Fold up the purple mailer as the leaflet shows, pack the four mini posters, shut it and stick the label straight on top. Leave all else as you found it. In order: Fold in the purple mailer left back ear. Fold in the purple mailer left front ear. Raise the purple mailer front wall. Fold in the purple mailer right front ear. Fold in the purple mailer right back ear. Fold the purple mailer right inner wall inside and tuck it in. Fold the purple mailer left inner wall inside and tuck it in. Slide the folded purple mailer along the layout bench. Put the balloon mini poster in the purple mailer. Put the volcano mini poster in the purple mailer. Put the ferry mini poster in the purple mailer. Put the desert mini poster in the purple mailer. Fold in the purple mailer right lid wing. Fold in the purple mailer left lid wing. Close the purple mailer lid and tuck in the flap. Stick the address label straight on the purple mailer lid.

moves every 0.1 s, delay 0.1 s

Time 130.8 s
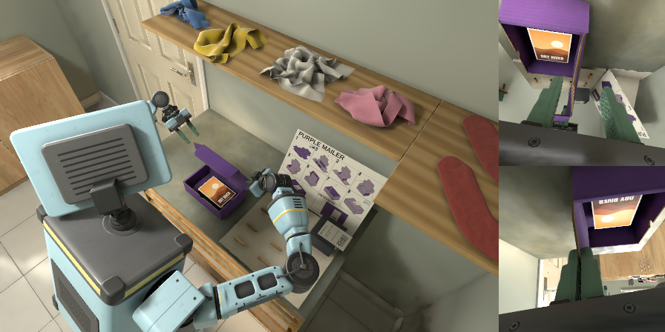C552 R501750425452570553435512425002e537713320 L439746478559570460566488575044e351735456

L511513492
L506507496
hold
hold
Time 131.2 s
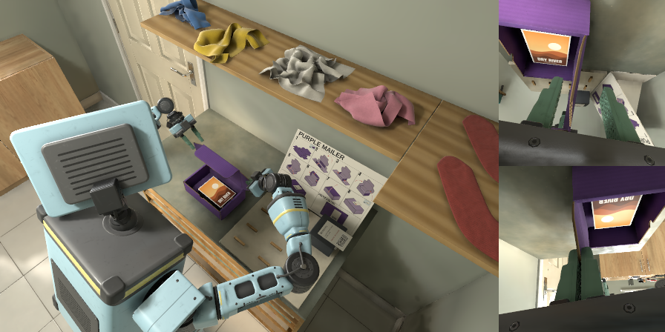C552 R501750425452570553435512425002e537713320 L443750475559570460566488575044e353738455

L500500500500500500460
L500500500500500500460
L500500500500500500464
hold
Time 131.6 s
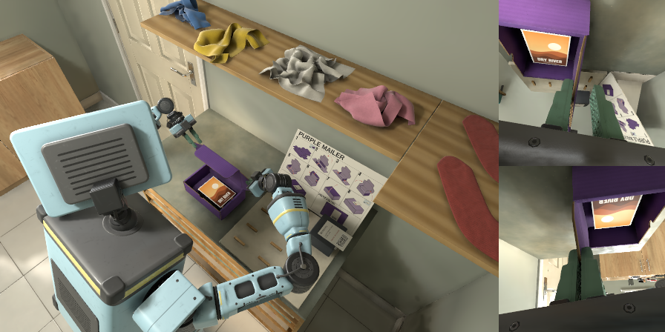C552 R501750425452570553435512425002e537713320 L443750475559570460566488575014e353738455

hold
hold
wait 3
Re500509499
Re499519500
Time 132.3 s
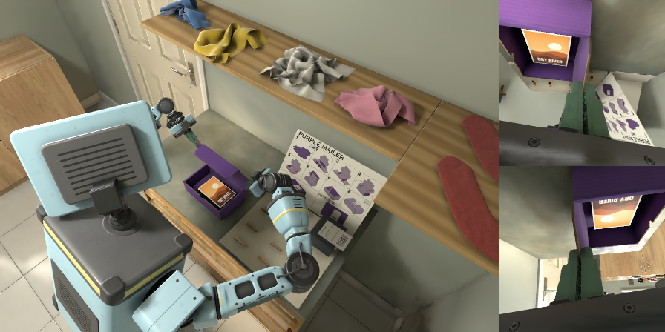C552 R501750425452571553435512425002e537713320 L443750475558570459566488575002e353738455

Re497525501
Re496526502
R499500501e494526503
Re493526504
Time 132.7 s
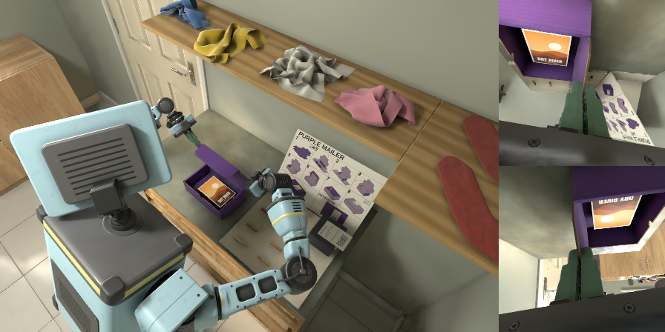C552 R501749425453571553435512425002e536723320 L443750475559570460566488575002e353738455

R499499501501500500500e492525505
Re491527506
Re489526507
Re487525508
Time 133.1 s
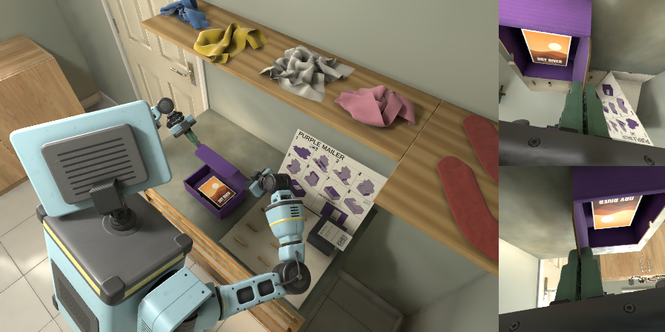C552 R501750425453571553434512425002e532734322 L443750476559570460565488575002e353738455

Re486524509
Re485524510
R499499501e483524511
Re481522513
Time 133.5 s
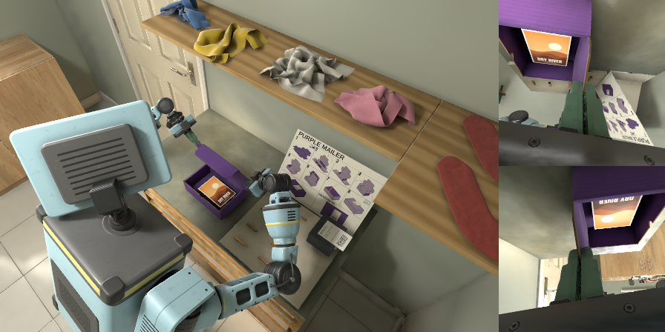C552 R501750425453571553434512426002e527745326 L443750476559570460565488575002e353738455

Re480521513
Re479520514
R499499501e477518515
R499498501501501500500e478516514
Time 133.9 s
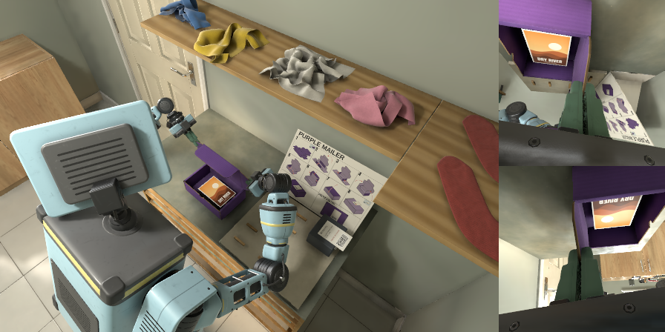C552 R501750424453571553434512426002e518754332 L443750476559570460565488575002e353738455

R497499500502503500500e486512505 L499501498500497499500
R496500498502506501500e493511496 L498501497500493499500
R493499496502511501500 L497501495500489499500
R491500495503515501500 L496502494499485498500
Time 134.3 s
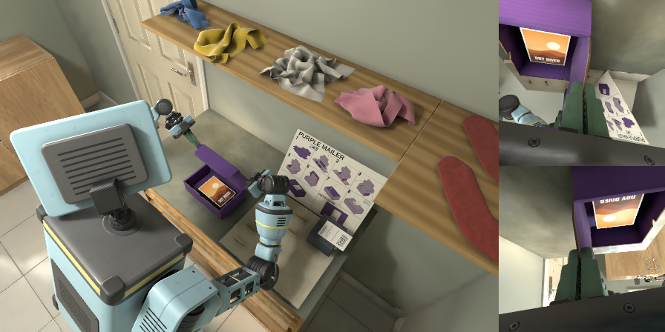C552 R501750424456570556430512429002e512759334 L443750475562570463561487578002e350739454

R490500495503517501500 L495502492499483498500e468500492
R490499496504517502500 L495501491499482498500
R490500497504518502500 L496502491499482498500
R489500497504518502500 L497502492499482498500
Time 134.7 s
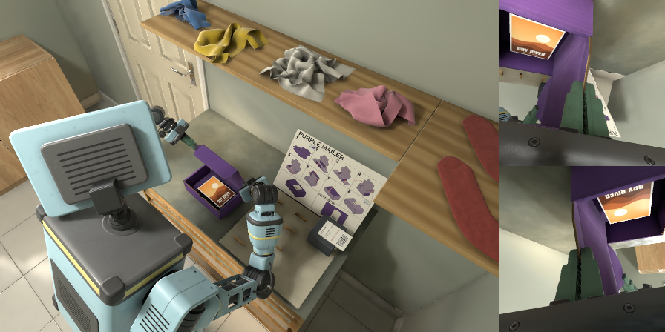C552 R498751421471567568415514450002e508767329 L441751472572567480539486591002e337739450

R489500498504518502500 L498502492499482498500
R489500498504518502500 L498502491499482498500
R488500499504517502500 L499503491499482498500
R488500499504517502500 L499503491498482498500
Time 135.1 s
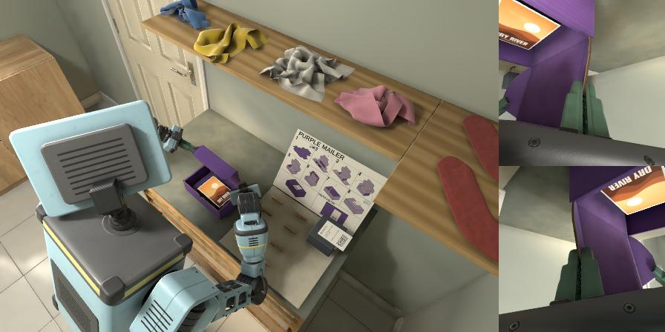C552 R494751420491564577404514477002e502773326 L440751468578563500511486598002e326737447

R488500500504517502500 L500503491498483498500
R488500501504517502500 L501503492499483498500
R488500501504517502500 L502503492499483498500
R488500502504517502500 L502503491498482497500
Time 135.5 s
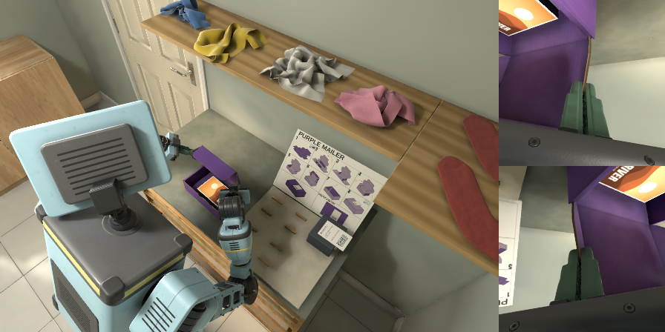C552 R491752419512560579401512506002e494778327 L440752465578559521482488598002e323738444

R488499503504516502500e470508511 L502503492498482497500
R488500503504516502500e467508511 L503502492498483497500
R488500504504517502500 L504502492498483497500
R489500505504516502500 L505502493498483497500
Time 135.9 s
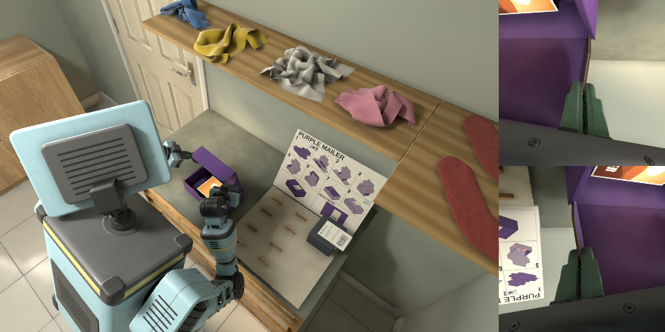C552 R487752419533557576407508535002e481781331 L440753461572556541455493589002e328747443

R489500505504516502500 L505502493498483496500
R489499505505516502500 L505502493499483496500
R489499506505516502500 L506502493498483496500
R490499506504516502500e483494514 L507502493498483496500
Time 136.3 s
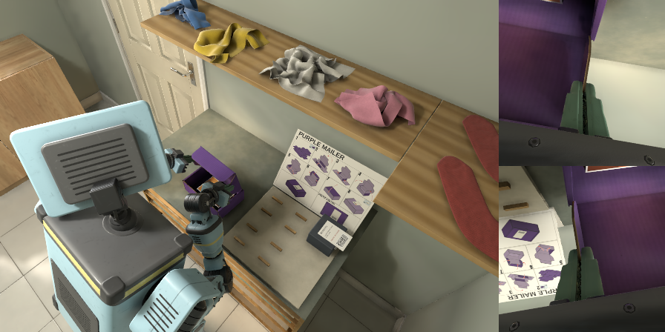C552 R484753420552553567420503560002e471781336 L442753458561553559431498573002e341758442

R490500506504515502500e491492514 L506503494499484496500
R490502504506512501500e499494509 L504504493500486495500
R489506499509505496500e506505492 L499509492506494492500
R488511494512498490500e512514474 L494514490512501490500
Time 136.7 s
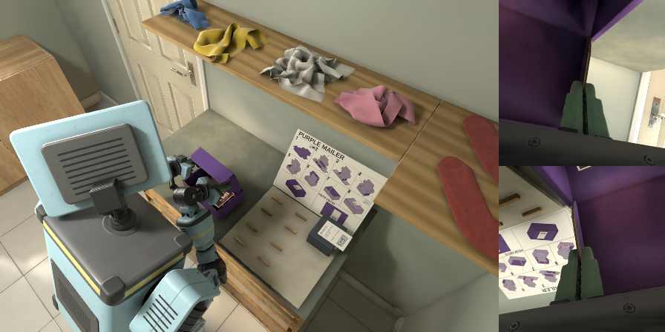C552 R481754422567550555438496579002e467779341 L443754455547550572415505552002e356766438

R487514491513495488500e515517466 L491517489514504490500
R488516491512494488500 L491518490513504491500
R489517492511495488500 L493519492513504491500
R490517494510495489500 L494519494512503493500e473499488
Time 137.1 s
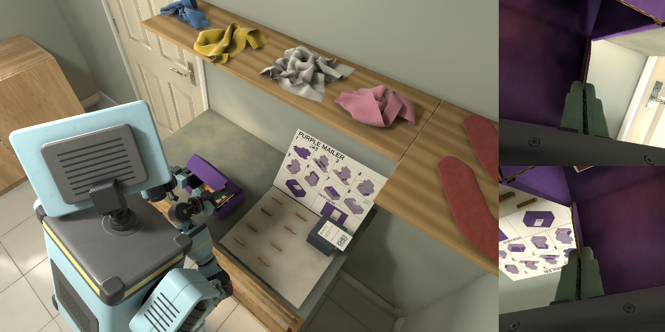C552 R477759418573526564436493576002e473785328 L440759451556525579417508556002e340770431

R492515496507496493500 L496516495508502496500
R494511498503496496500 L498512497504502499500
L500508498501502502500
R495505501499497501500 L501506499499501503500
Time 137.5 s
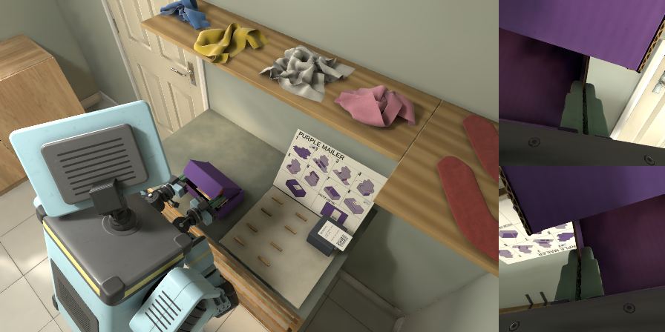C552 R476764415573506568433493574002e477787320 L437764449560505580420509559002e331770426

hold
hold
L502504499498501504514
hold
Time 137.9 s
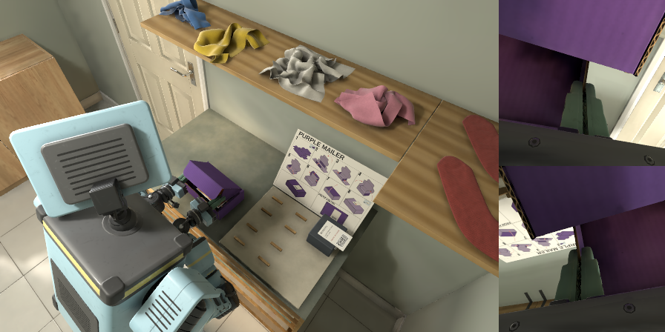C552 R476764415573505568432493573002e477787319 L437765449560504580420509560002e330770426

hold
R496504501
L498501499
L493500492
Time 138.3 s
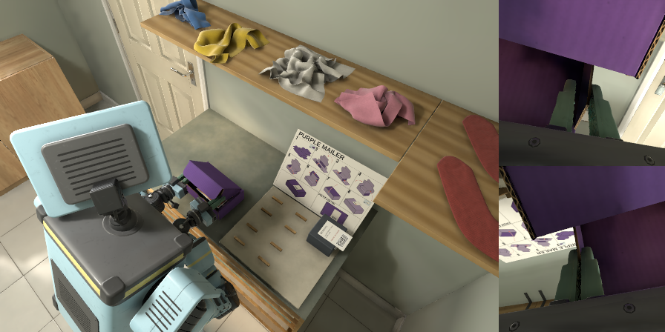C552 R476764415573505568432493573002e478787319 L438765449561507579421507560016e331770426

L487499487500502500503
L484497490501510502500
L483496498501520503505
L484495507500526504500e448425520
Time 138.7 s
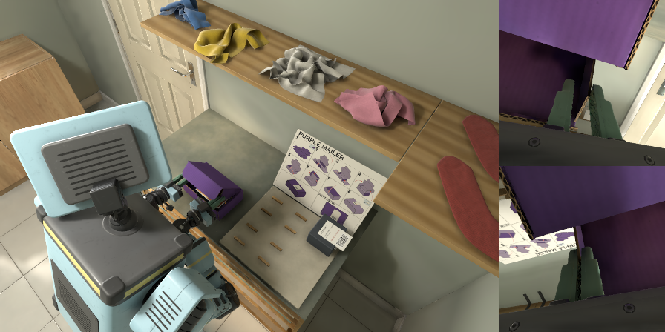C552 R475764415572505569431493572002e478788319 L433765445566508575425506565019e323765426

L487493511500529505504e455418514
L491493509500527505500
L493494508501524504500
L494495508500522507503
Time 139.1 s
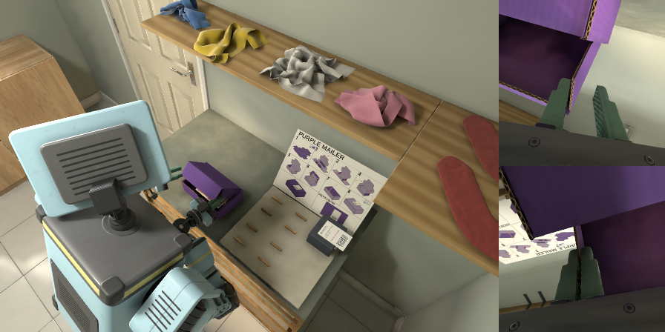C552 R475764415572505569432493573002e478787319 L427762448589513543456502590028e305732433

L496495508500521515500
Re500501500 L497494508500519520503e502455506
L498494505500514517500
L500494501500511513500
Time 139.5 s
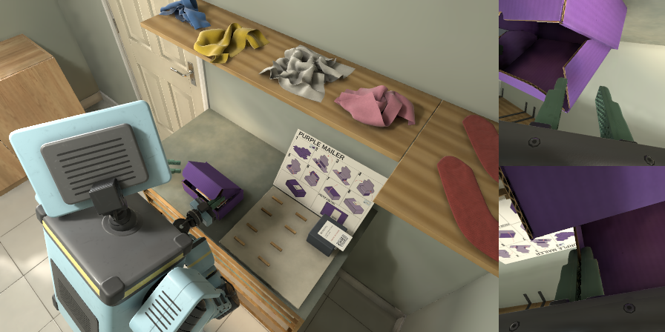C552 R475764415572505569432493573002e478787319 L425760451594532514486496599034e304710436

L501494502501509511500
L501495503501509511503
L502494503501512516500
L503492503501515522505
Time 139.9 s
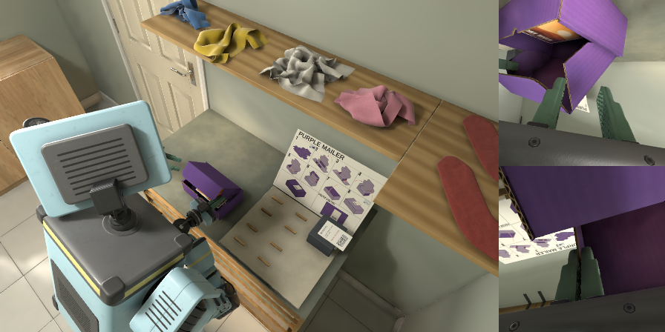C552 R475764415572505569432493573002e478787319 L425757452587549500502495600037e310695440

L504491502502518525500
L505492501502518525522
L509493498505517525500
L515494493510516525530
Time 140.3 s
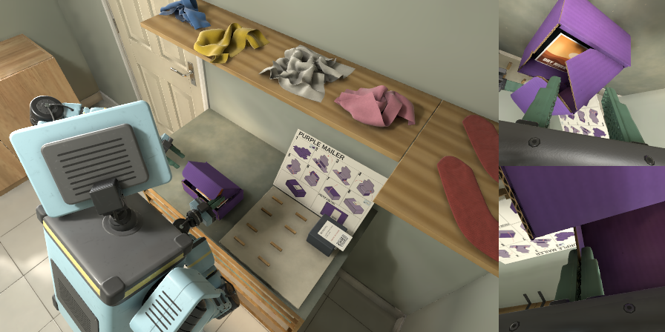C552 R475764415572505569431493572002e478787319 L427754453562576483529498596056e329672443

L518496490513515524500e566462490
L519497488514516523530e557480494
L517499488513515522500e543502505
L516500489512514521500e534520516
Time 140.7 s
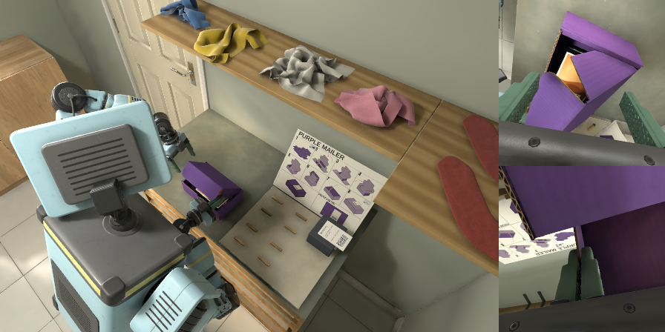C552 R475764415572505569431493572002e478787319 L434752449526596487552497585100e357657440

L518502489510511517500e529534523
L525506484506506509500e527541524
L528511479503502503500e525548523
L523515483e519547519
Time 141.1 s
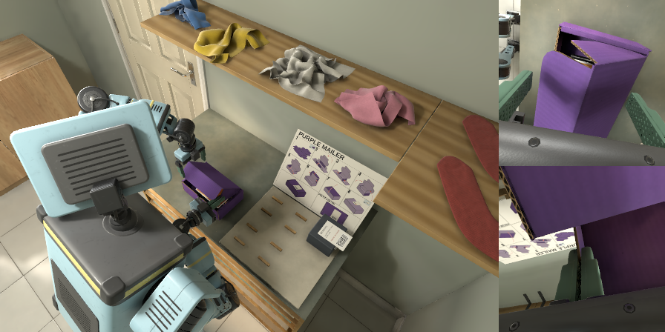C552 R475764415572505569431493572002e478788319 L443753443500600499566500575108e371670449

R498504501498499502514 L516519490500500500500e515542514
L510519496e509533510
R498502501 L506518499e504525506
L502511500e502513503
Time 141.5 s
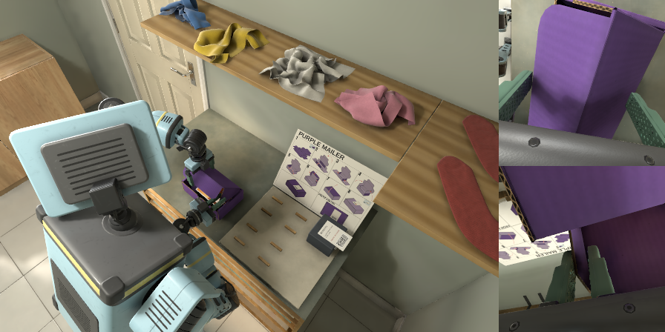C552 R475765415572507569431493572016e477788319 L451760438499600500566500575108e378688455

hold
hold
hold
hold
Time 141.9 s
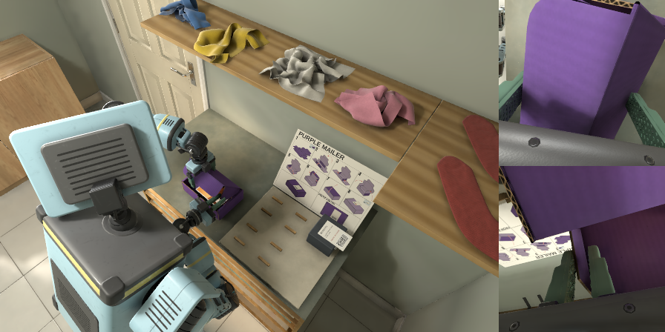C552 R475765416572508569431493572016e477787319 L452762438500600501566499575109e378691456

hold
R495500495 L499502499
R490500490 L499503498
R485500483 L498503498
R485499476e496505488 L498503498499500500490
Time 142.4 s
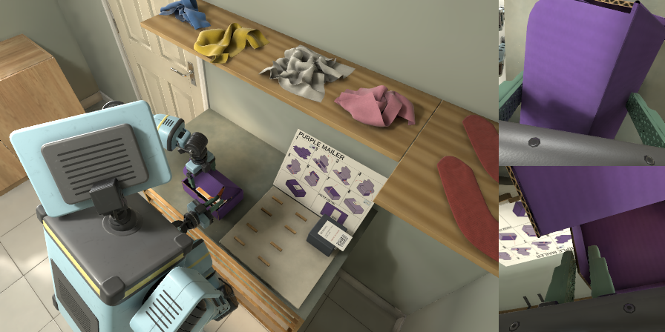C552 R472765412572508569431493572016e476788318 L452763438500600501566499575109e378691456

R495497473e504503483 L500504499500500499500
R507496474e510502480 L500508500501500499490
R510497480e510501483 L501510502502500499490
R508498487e508501489 L500513501502500498490
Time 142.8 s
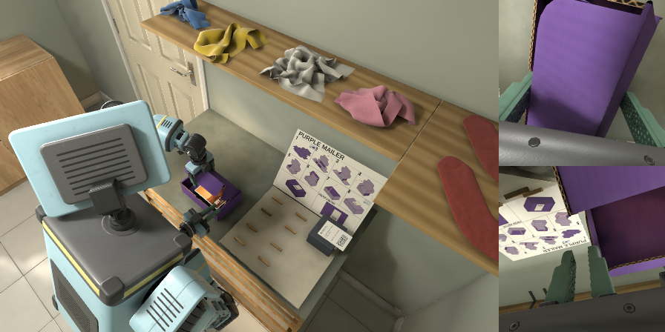C552 R470764401571508570431493572016e477790310 L453763438505600506566492575092e378690456

R504498494 L499514501501500498490
L498516499501500499490
L496518497501500499490
L495517495500500499500
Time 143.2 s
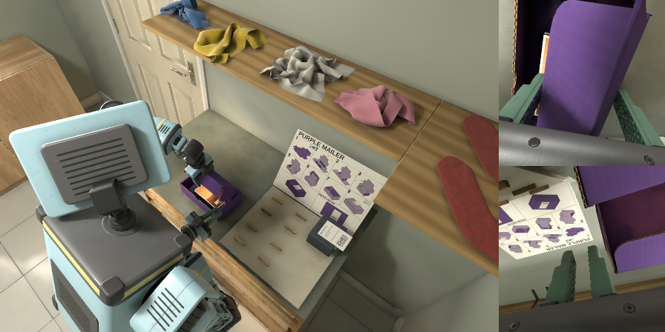C552 R472763398571508570431493572016e479790307 L454765440512598515565480574076e377690456

L494518494498500501496
L494517495496500503500
L495514496494500505500
L496513496492500506517
